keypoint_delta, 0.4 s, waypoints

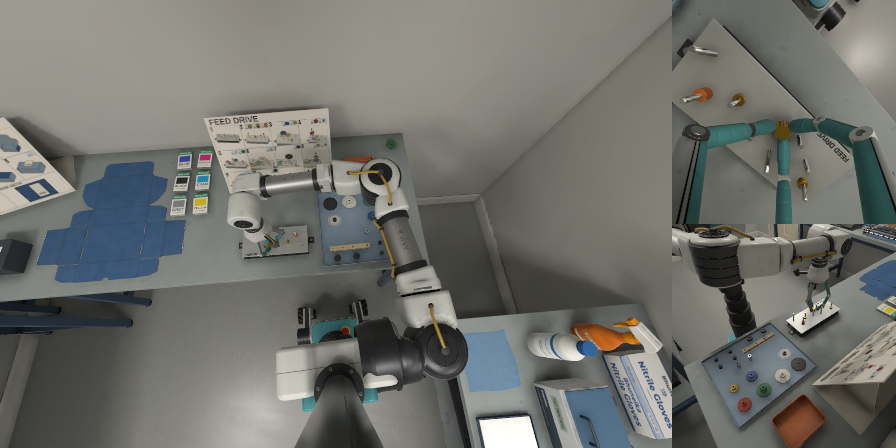R -239 938 282, 0 100 0, -94 0 -34, 17, tips 0 -17 199, 13 7 199, -11 6 200. Base. Camera 1788, 0 93 36, 100 0 0

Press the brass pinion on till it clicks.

R501486500509501504489501496t500498500i505503500m494503500 B500499500
